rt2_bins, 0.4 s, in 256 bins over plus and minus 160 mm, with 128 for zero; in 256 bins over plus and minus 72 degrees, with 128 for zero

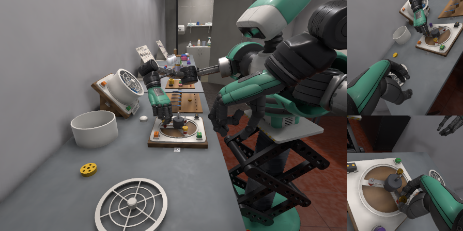R 496 16 908, 0 1 -100, -38 93 1, 14, tips 15 33 123, 23 62 125, 6 63 125, -10 40 64, -21 39 58. L 366 358 1048, 0 -1 -100, -82 58 0, 24, tips 15 -27 124, 24 -67 125, 6 -66 125, -10 -41 66, -21 -39 60. Camera 523 656 1237, -9 -90 -43, -99 11 -1

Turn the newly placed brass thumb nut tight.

0 128 129 128 127 129 41 255 129 135 124 127 124 126 127 123 126 128 128 126 128 128 126 128 128 128 128 128 128 190 128 128 128 128 128 128 128 128 128 128 128 128 128 128 128
